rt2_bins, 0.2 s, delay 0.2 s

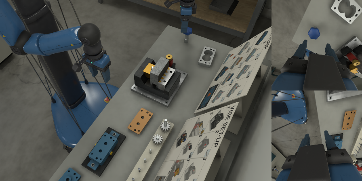R 403 -72 171, 1 0 -100, 99 15 1, 52. L 482 425 128, 0 0 -100, 55 -83 0, 65. Base. Camera 953 -448 973, -40 41 -82, 77 63 -6

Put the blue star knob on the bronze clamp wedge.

0 128 128 128 128 128 128 114 130 131 126 128 127 130 79 128 128 128
